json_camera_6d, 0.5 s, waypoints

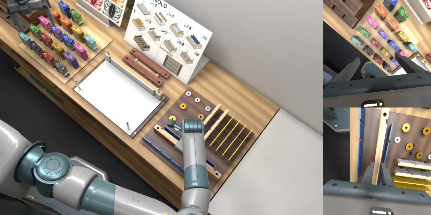R 107 178 1341, 0 40 91, 64 -70 31, 25. L -561 -371 1430, 0 41 91, 98 -19 9, 128. Camera 1379, 0 -41 -91
{"right": {"position": [0.107, 0.178, 1.341], "rotation": [-0.767, -0.587, 0.258, 0.642, -0.701, 0.312], "gripper": 0.025}, "left": {"position": [-0.561, -0.371, 1.430], "rotation": [-0.211, -0.890, 0.403, 0.977, -0.190, 0.091], "gripper": 0.128}}

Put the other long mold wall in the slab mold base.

{"right": {"position": [0.106, 0.188, 1.365], "rotation": [-0.767, -0.587, 0.259, 0.642, -0.701, 0.312], "gripper": 0.025}, "left": {"position": [-0.561, -0.371, 1.430], "rotation": [-0.211, -0.890, 0.404, 0.978, -0.190, 0.091], "gripper": 0.128}}
